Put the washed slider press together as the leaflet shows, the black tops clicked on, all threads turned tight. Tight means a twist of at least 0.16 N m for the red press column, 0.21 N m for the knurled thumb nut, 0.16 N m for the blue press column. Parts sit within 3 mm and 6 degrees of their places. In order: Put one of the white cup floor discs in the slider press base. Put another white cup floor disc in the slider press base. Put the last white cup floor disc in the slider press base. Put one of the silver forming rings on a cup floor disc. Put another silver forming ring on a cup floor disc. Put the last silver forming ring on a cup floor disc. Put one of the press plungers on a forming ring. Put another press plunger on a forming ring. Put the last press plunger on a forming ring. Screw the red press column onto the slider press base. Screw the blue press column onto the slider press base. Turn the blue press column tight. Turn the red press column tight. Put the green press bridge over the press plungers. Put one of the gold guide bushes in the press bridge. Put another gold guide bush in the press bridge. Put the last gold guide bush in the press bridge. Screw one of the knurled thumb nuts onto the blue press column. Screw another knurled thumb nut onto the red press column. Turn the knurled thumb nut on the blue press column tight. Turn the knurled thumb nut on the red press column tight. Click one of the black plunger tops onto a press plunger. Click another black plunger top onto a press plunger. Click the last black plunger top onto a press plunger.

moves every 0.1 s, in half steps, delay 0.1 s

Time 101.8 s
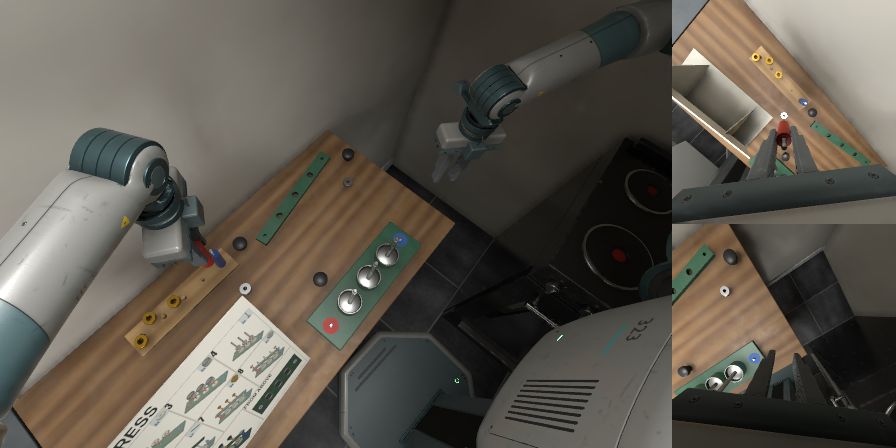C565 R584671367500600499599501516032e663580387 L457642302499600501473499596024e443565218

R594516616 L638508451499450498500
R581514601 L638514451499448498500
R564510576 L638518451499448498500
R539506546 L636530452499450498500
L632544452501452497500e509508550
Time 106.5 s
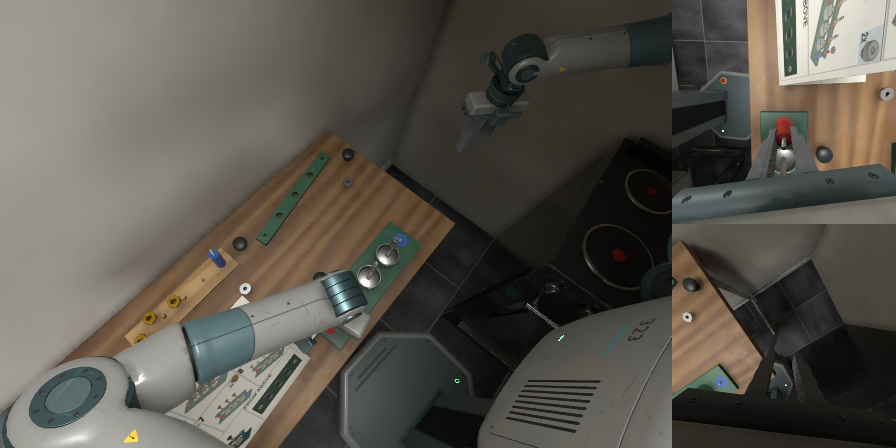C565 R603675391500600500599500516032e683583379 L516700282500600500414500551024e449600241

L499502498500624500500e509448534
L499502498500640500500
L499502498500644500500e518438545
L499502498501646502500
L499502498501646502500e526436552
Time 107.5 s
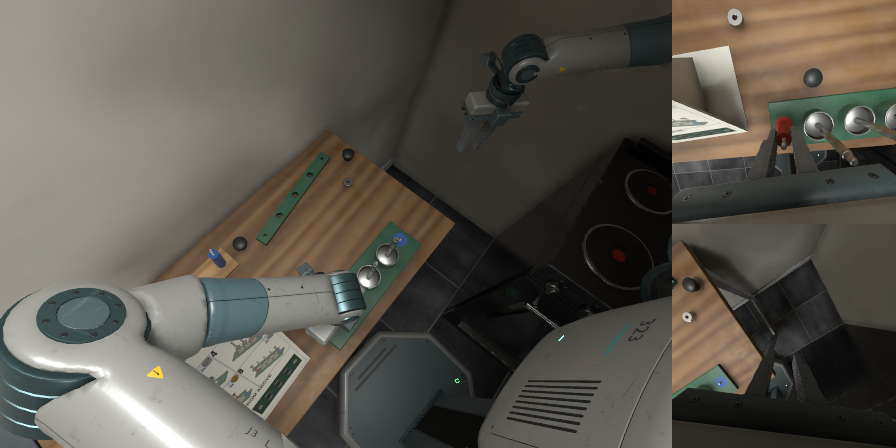C565 R603675391500600500599500516032e683583379 L516700282500600500568500573024e455579256

L500502500500646500500e559430568
L500500500500646500500e556440560
L500500500500646500500e541460541
L500500500500648500500e523478523
L500500500502648499500e511490510
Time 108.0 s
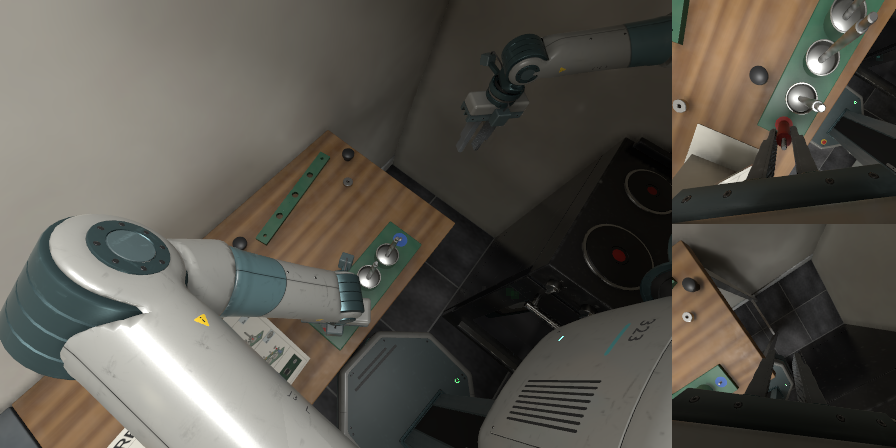C565 R603675391500600500599500516032e683583379 L516700282500600500599500485024e464566267

L500500500502640499500e509500507
L502500499502604499500
L502500499502562499500
hold
hold
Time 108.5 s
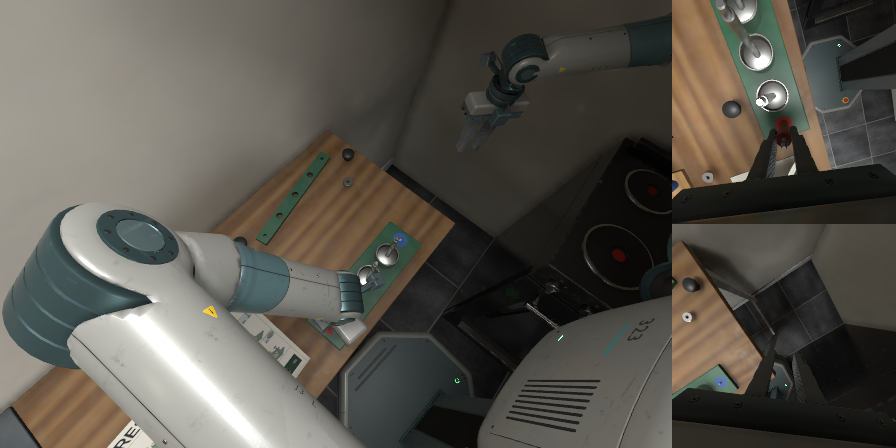C565 R603675391500600500599500516032e683583379 L516700282500600500563500423024e466565268

hold
hold
L502500499502500499515
hold
L501500497500500500500
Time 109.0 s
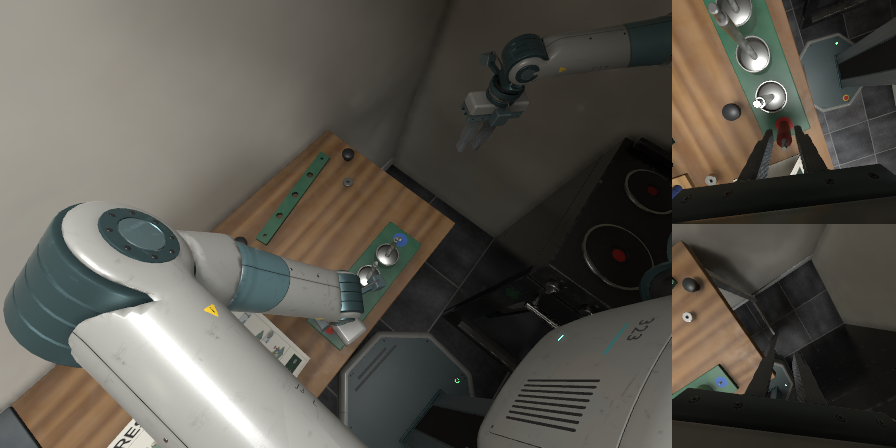C565 R603675392500600500599500516032e683583379 L516700282500600500562500421039e466565268

hold
hold
hold
L501482497500490500500e483504480
L499462498500480500500e465502456
L501440497502466499500e449500433
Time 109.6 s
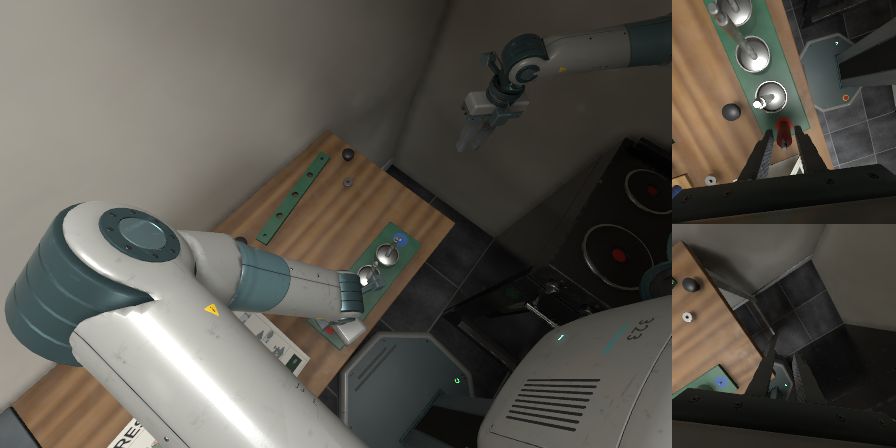C565 R603675392500600500599500516032e683583379 L516700282500600500562500422039e466565268

L500424496500456500500e445502423
L498412497500448500500e447502418
L491406501500442500500e449504414
L463412515500430500500e455488413
R501498497 L431424532500418500503
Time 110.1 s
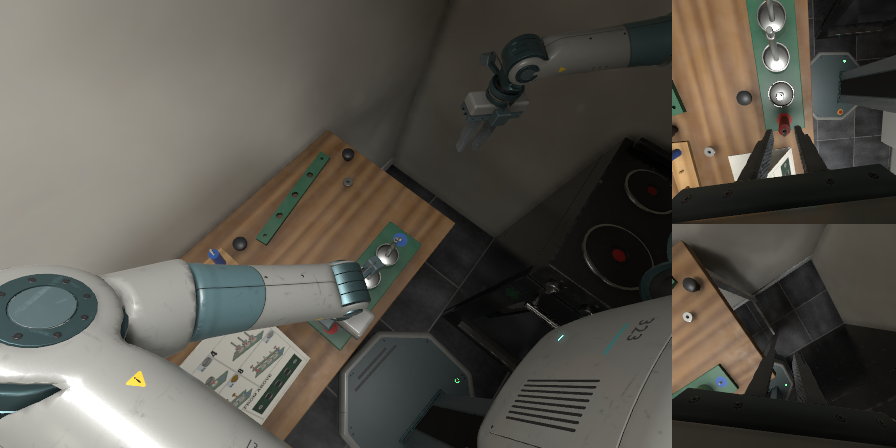C565 R603675391500600500599500516032e683583379 L516686282500600500582500442039e456565254

L400448550500412500500
L382470560500414500500
L373488564500418500500
L368496567500422500500e483508464
L368498567500422500500e488510477
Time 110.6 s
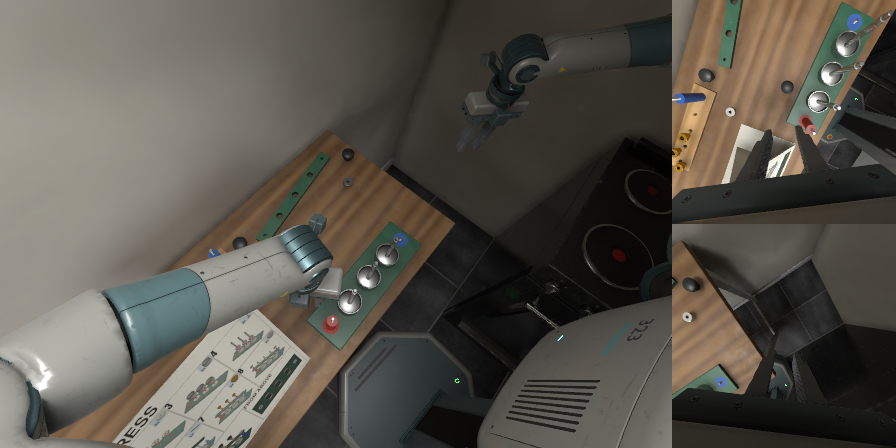C565 R603675391500600500599500516032e683583379 L498676291500600500600500494042e449562239

L368500567501424502503e493512488
L369500566501424502500e495516496
L369500566501424502500e498520504
L369500566501424502500e501526518
L369502566501424502500e504532526
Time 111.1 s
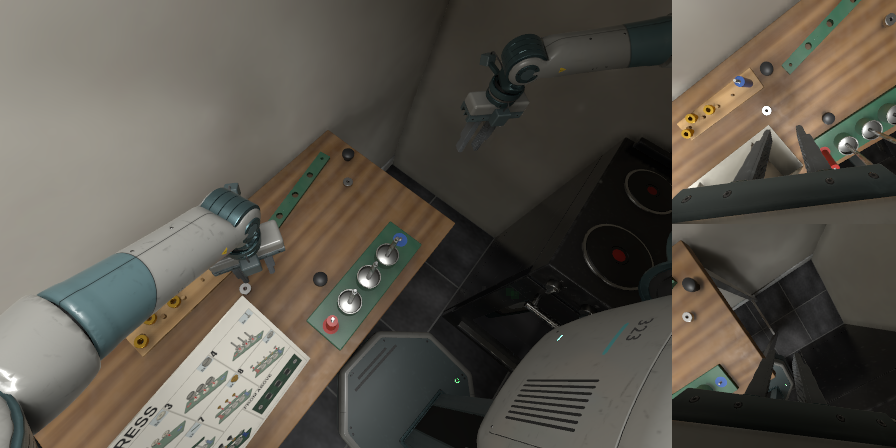C565 R603675391500600500599500516032e684583379 L473676305501600499590500544045e448565236

L369510566501426502500e507540535
L376520562501430502503e511544542
L401532549501444502500
L433538533502462503500
L465530516502478503500
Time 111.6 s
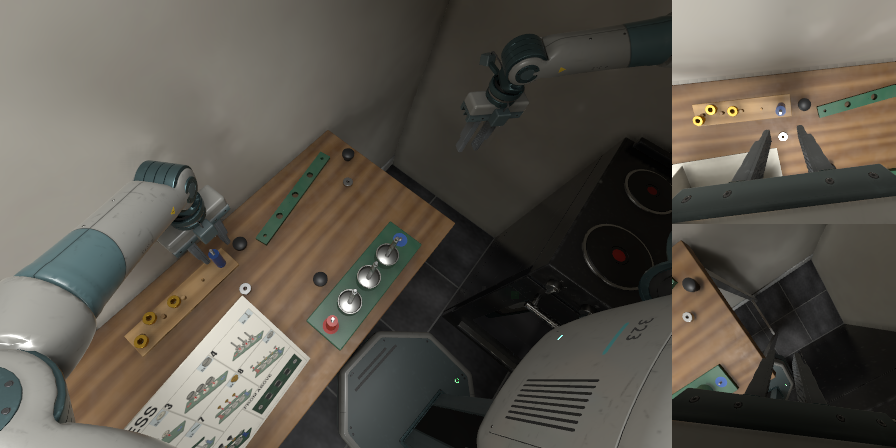C565 R603675391500600500599500516032e684583379 L448679318501600499559500581048e449572242

L484518505
hold
hold
hold
hold
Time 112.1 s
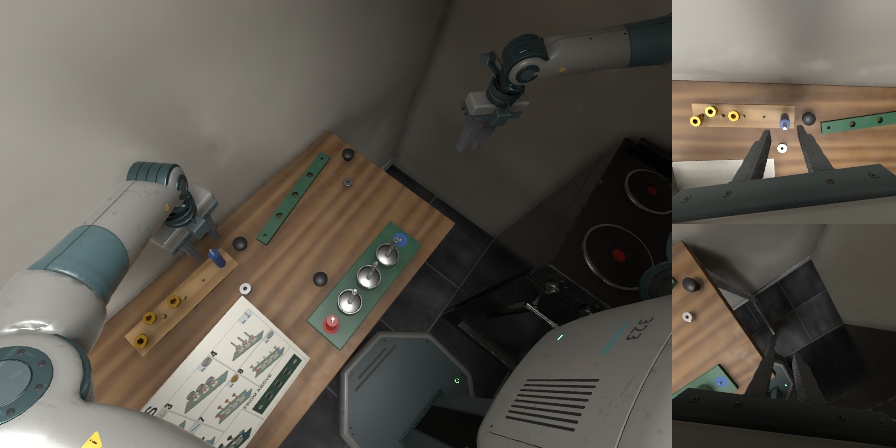C565 R603675391500600500599500516032e684583379 L444683320500600500551500586048e449575244

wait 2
L502510499
L502526499
L503552501
L500574500
L500584500
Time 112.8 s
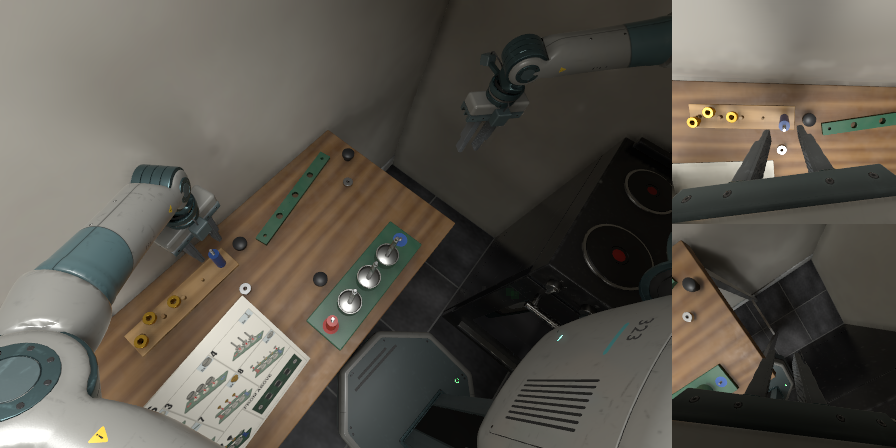C565 R603675391500600500599500516032e684583379 L444686320500600500551500586048e450578245

L501584497
L501566497
L501548497
L500526496
hold
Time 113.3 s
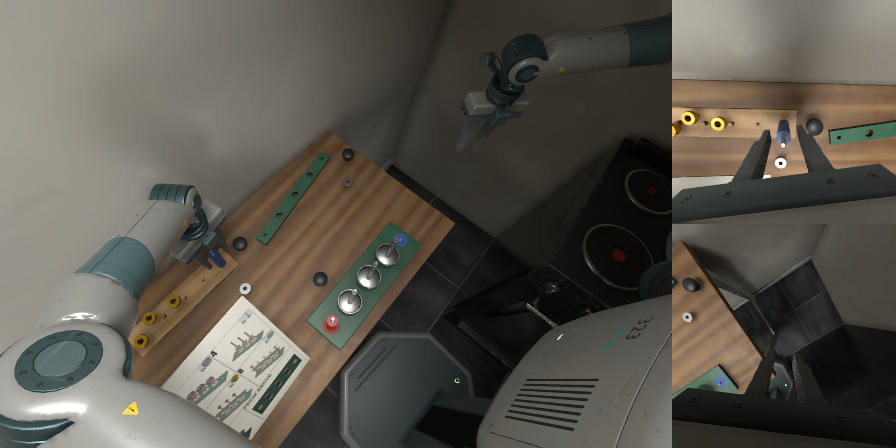C565 R603675391500600500599500516032e684583379 L444701321500600500551500586048e451588248

hold
hold
L501500497500500500460
L501500497500500500460
L501498497500500500470
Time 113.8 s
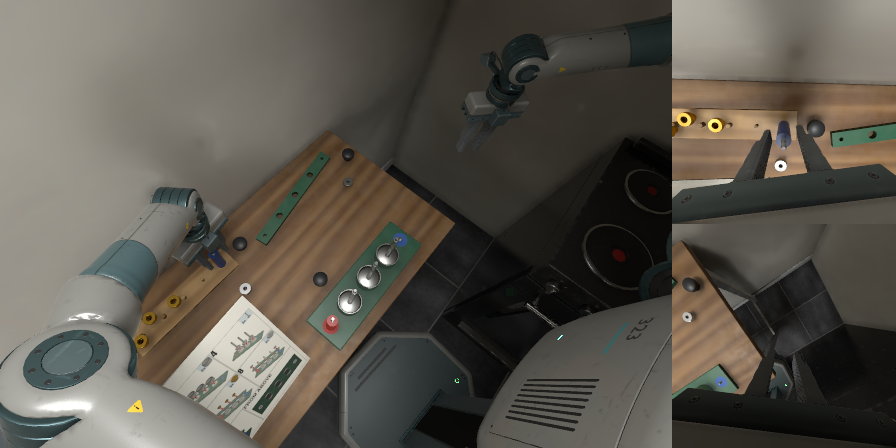C565 R603675391500600500599500516032e684583379 L444702321500600500551500586030e451589248

hold
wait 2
L501480497
L503460498e499474498
L519428500502492499500e498448497
L544408504502484499500
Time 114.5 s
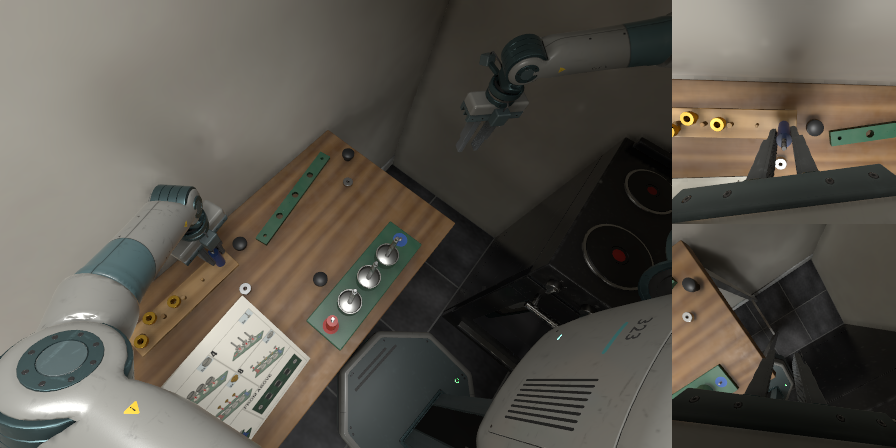C565 R603675391500600500599500516032e684583379 L444700321500600500551500586024e451588248

L577408508500472500500e503438501
L606422514499462498500e509456515
L626446516499454498500e515468526
L632464519499450498500
L636476517500448500500
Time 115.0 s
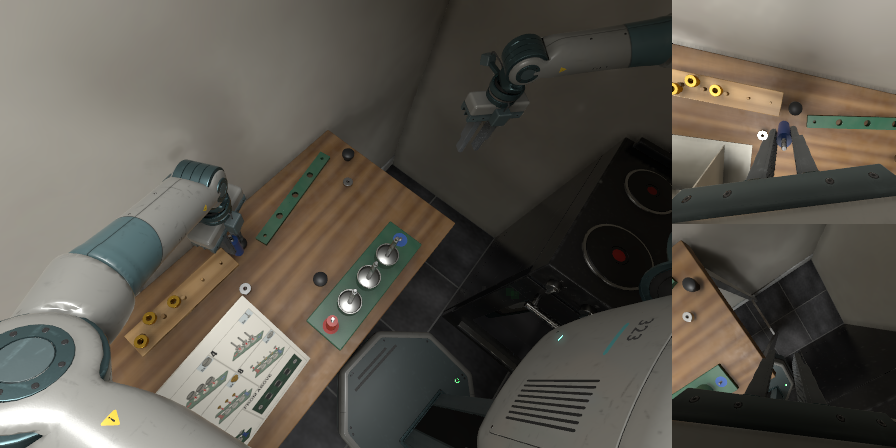C565 R603675391500600500599500516032e684583379 L461685324500600500531500595024e451576249

L636484517500448500500
L637486516500448500500
L638486518499448498500
L638488518499448498500e551482570
L637488519501448497500e557480573
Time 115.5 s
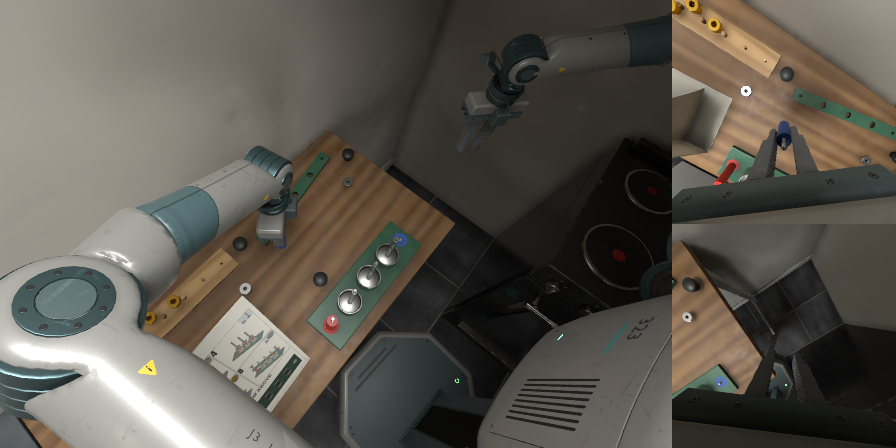C565 R603675391500600500599500516032e684583379 L487682328499600500497500600024e458571259

L637488519502448499500
L637486516500448500500
L637486516500448500500
L638486518500448500500
L637486519502448499500
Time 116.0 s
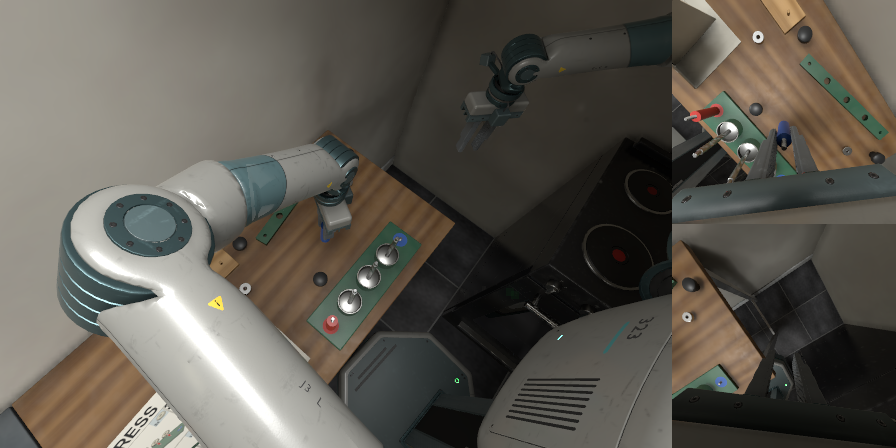C565 R603675391500600500599500516032e683583379 L513680332499600499463500593024e470566273

L637488519502450499500
L637490519502450499500e590494570
L637496516499450498500e597496570
L637506516499448498500e598508567
L636520517500448500500e585544561
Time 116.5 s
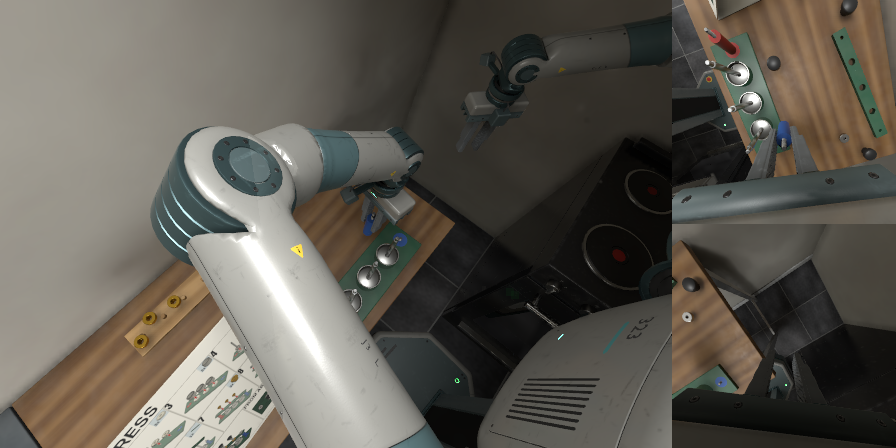C565 R603675391500600500599500516032e683583379 L540679336500600499434501575024e486564286

L626546516502452499500e572584555
L610570514502458499500e554626545
L580578509502470499500e533632529
L549572504502482499500e521614516
Re498494501 L522548501
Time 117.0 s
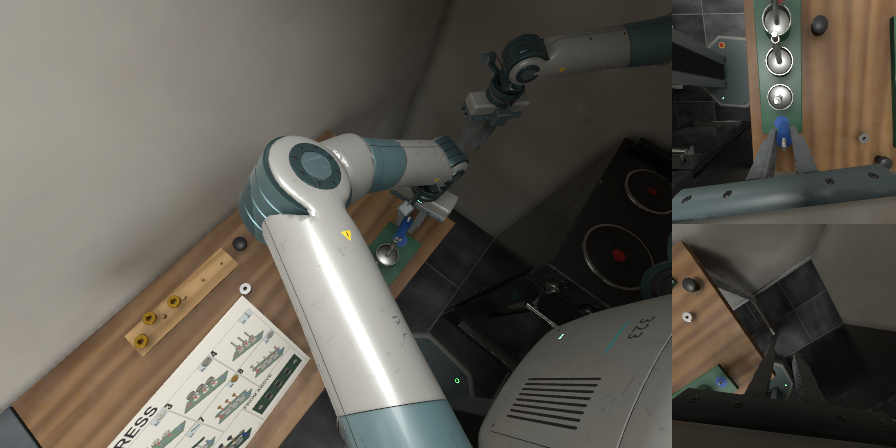C565 R603675392500600500599500516032e683583379 L562689340500600499415501553024e500579297

hold
hold
hold
hold
hold
hold
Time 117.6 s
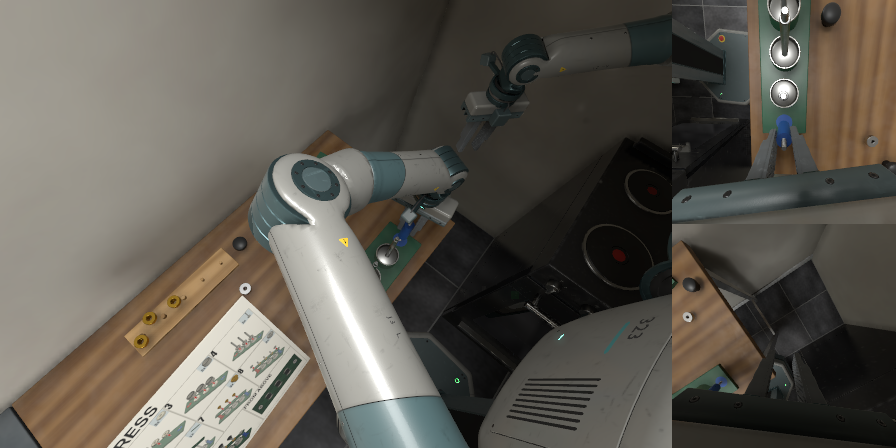C565 R603675391500600500599500516032e683582379 L563694340500600500414501551024e501587297

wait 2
L500506496
L500516496
L498520497
L499518498
L499514498e503524501
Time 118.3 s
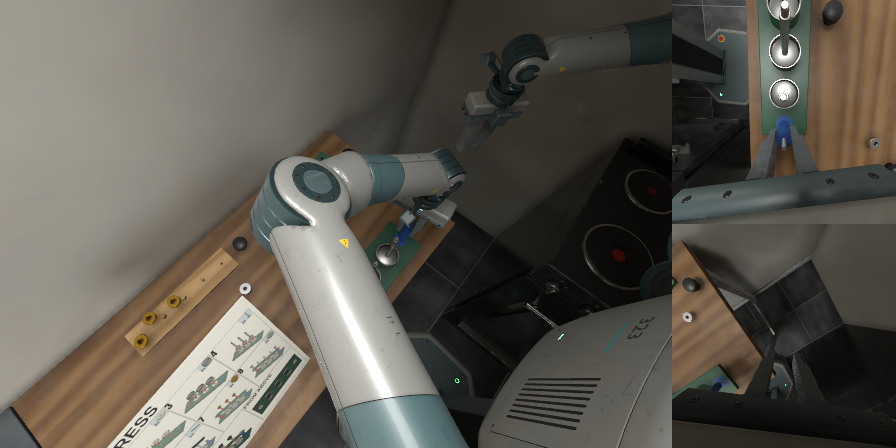C565 R603675391500600500599500516032e683582379 L563697340500600499414501551024e501589297

L501514497e498532497
L501514497e498536497
L501512497e497538495
Le498526497
hold
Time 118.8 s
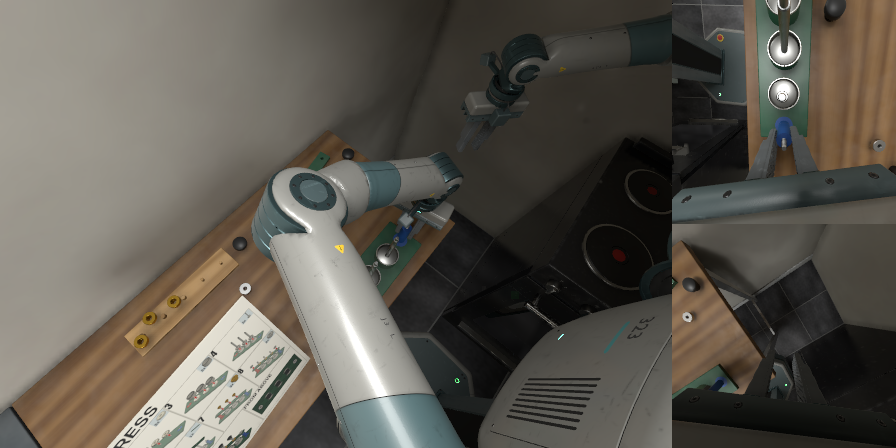C565 R603675391500600500599500516032e683582379 L563700340500600499414500551024e500594297

hold
hold
hold
L501502497500542500500
L501502497502586499500
L501502497502622499500
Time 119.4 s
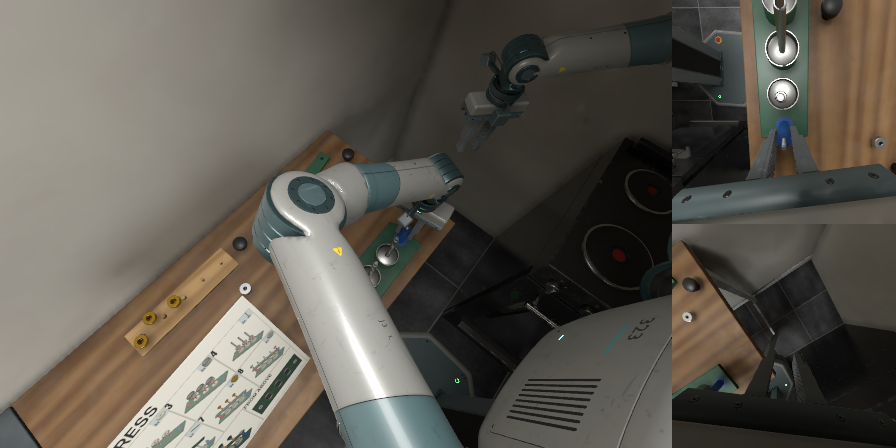C565 R603675391500600500599500516032e683582379 L563700340500600499419500558024e500595296

L501502497502638499500
L501502497502642499500
L501502497501644497500
L501502497501644497500
L501502497501646497500
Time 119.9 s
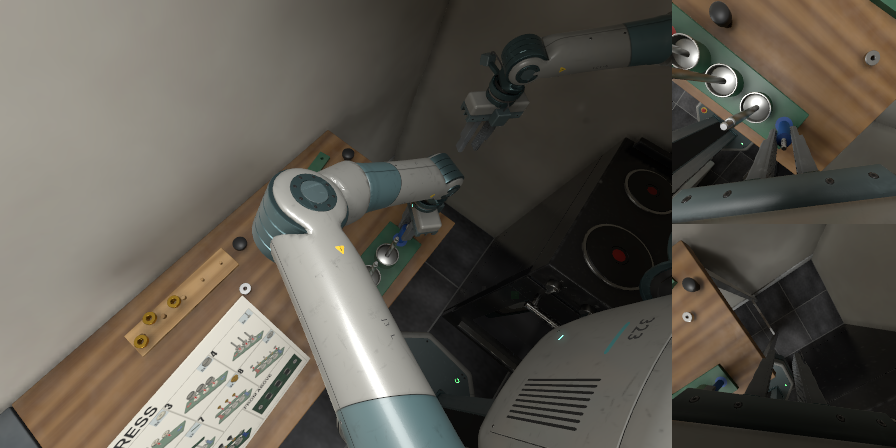C565 R603675391500600500599500516032e683582379 L563700340500600500495500600024e501594297

L501500497501646497500
L501500497499646498500
L501500497499646498500
L501500497499644498500e507496503
L501500497499644498500
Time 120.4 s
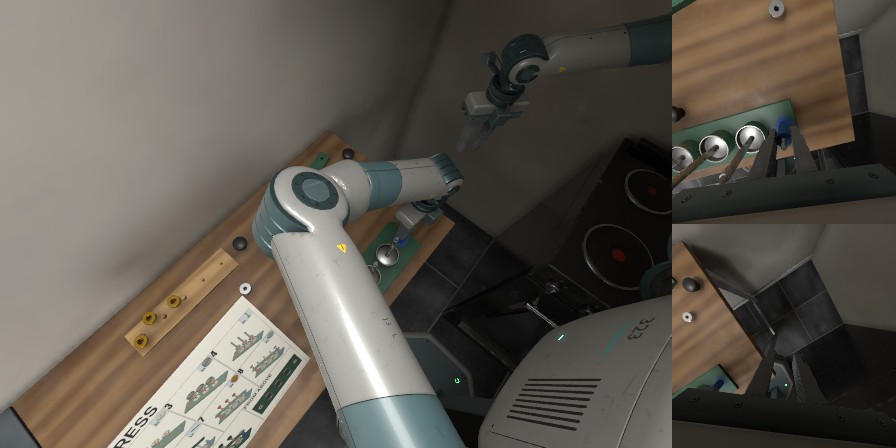C565 R603675391500600500599500516032e683582379 L563700340500600500580500561024e501593297

L500500496499644498500e495520496
L500500496499644498500
L500500496499644498500
L500500496499644498500
L500500496499638498500
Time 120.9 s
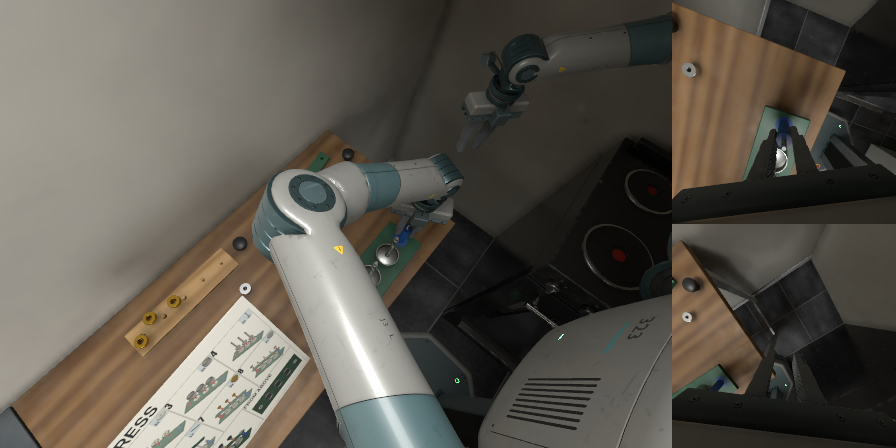C565 R603675391500600500599500516032e683582379 L563700340500600500595500469024e500594297

L500500496499602498500
L500500496500560500500
hold
hold
hold
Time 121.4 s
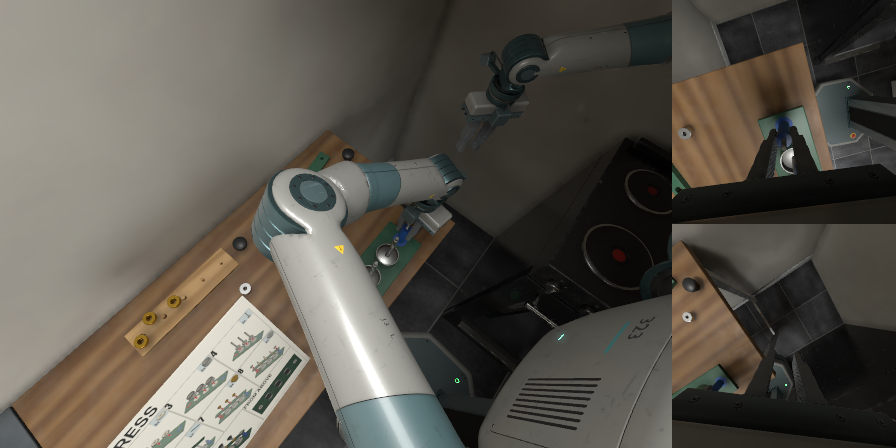C565 R603675391500600500599500516032e683582379 L563700340500600500566500424024e500594297

hold
L500500496499500498515
hold
hold
L501498497
hold
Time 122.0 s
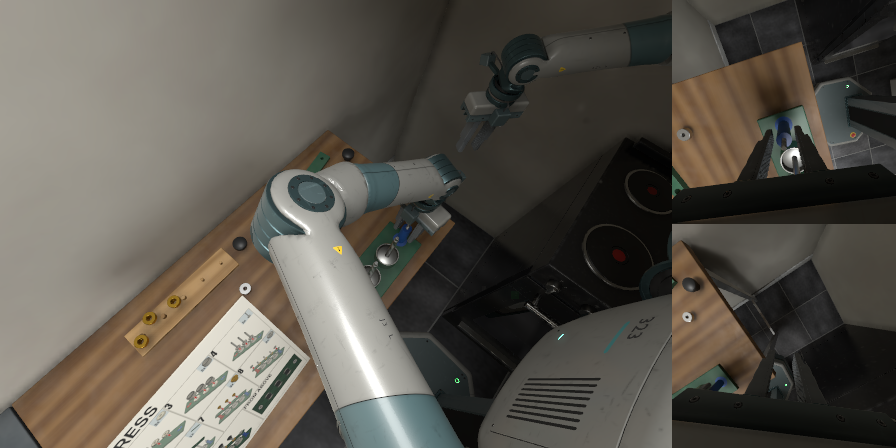C565 R603675391500600500599500516032e683582379 L563700340501600500565499424039e500594296

hold
L501480497501494502500
L501460497501488502500
L499434498500482500500
L498418497500478500500
L497406495500474500500
